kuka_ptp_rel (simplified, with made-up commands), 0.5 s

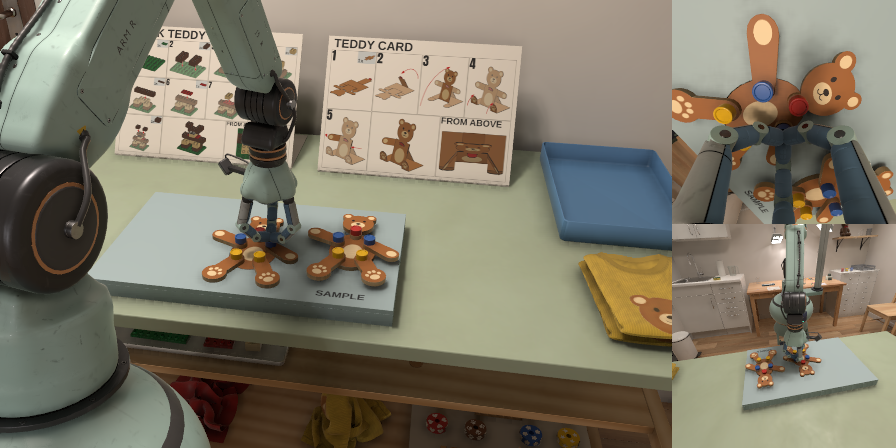R joints 15 39 106 5 28 36, 448 -130 53, 0 1 -100, 57 -82 -1, 0, tips 0 -8 133, 6 3 134, -7 3 134. Torso joints 275. Base. Camera -500 -330 657, 86 8 -51, 10 -99 1

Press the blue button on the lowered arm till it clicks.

PTP_REL {A1 0.00, A2 2.62, A3 -1.19, A4 0.27, A5 -1.31, A6 -0.30}
SET_thumb({thumb_x 0.0, thumb_y 10.1, thumb_z -6.9})
SET_index({index_x -11.8, index_y -6.9, index_z -12.0})
SET_middle({middle_x 11.8, middle_y -7.1, middle_z -12.2})
